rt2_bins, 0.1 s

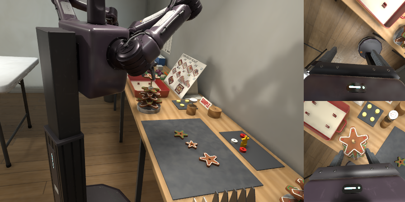R 399 34 225, 47 7 -88, 15 -99 0, 69. L 384 403 255, 0 0 -100, 5 -100 0, 110. Base. Camera -368 -758 555, 66 64 -40, 72 -68 10

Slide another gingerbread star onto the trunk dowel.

0 128 128 117 128 128 128 106 128 128 128 128 128 128 0 128 128 128
